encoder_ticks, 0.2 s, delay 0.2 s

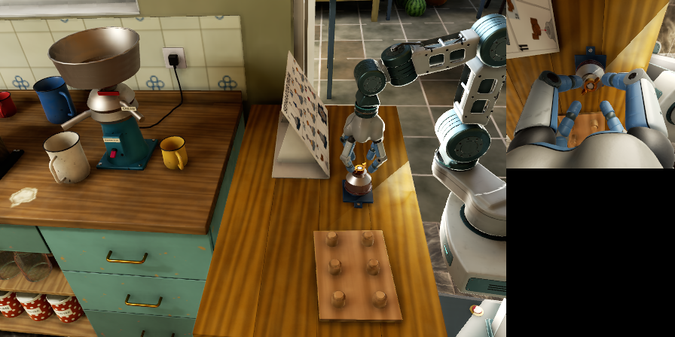R joints 57 -67 -11 124 -1 67 -129, 408 -89 983, 0 0 -100, -77 64 1, 53, tips 0 -33 158, 39 0 158, 0 39 158, -39 0 158. Torso joints 547. Base. Camera 442 922 1769, 21 -75 -63, -97 -22 -7
2692,1283,1920,3461,2041,2813,579,53,0,-33,158,39,0,158,0,39,158,-39,0,158,547,0,0,2048

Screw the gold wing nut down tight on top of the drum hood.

2731,1241,1942,3439,2048,2810,575,42,0,-30,158,32,0,158,0,31,158,-32,0,158,547,0,0,2048
